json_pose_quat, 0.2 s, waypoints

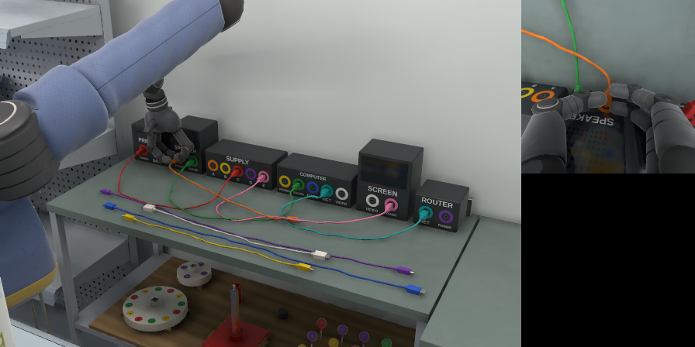R 776 178 43, 21 -5 -98, -23 97 -10, 3, tips 0 -14 159, 15 10 162, -15 13 161. Base. Camera -395 -1181 824, 68 60 -42, 65 -76 -2
{"arm": {"position": [0.776, 0.178, 0.043], "rotation": [0.101, -0.119, 0.987, -0.039], "gripper": 0.003, "thumb": [0.000, -0.014, 0.159], "index": [0.015, 0.010, 0.162], "middle": [-0.015, 0.013, 0.161]}, "base": [0.000, 0.000, 0.000]}

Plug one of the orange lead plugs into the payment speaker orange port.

{"arm": {"position": [0.786, 0.180, 0.041], "rotation": [0.101, -0.112, 0.988, -0.039], "gripper": 0.000, "thumb": [0.000, 0.010, 0.142], "index": [0.015, -0.010, 0.147], "middle": [-0.015, -0.011, 0.147]}}
